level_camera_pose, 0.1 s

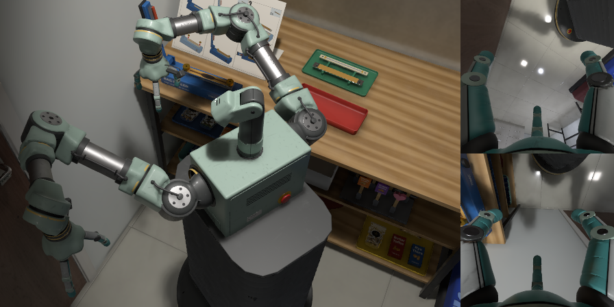R -218 1172 1106, 0 100 0, -81 0 -59, 121, tips 0 -69 147, 59 34 147, -59 34 147. L -366 1137 518, 0 100 0, 82 0 57, 142, tips 0 82 147, 71 -41 147, -71 -41 147. Camera 2187, 1 80 59, 100 -1 0
R445793527500600500419500441121t500500500i500500500m500500500 L408784379500600500582500557142t500500500i500500500m500500500

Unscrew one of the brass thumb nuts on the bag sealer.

R456797536500600500424500435105t500505500i490495500m510495500 L409784379
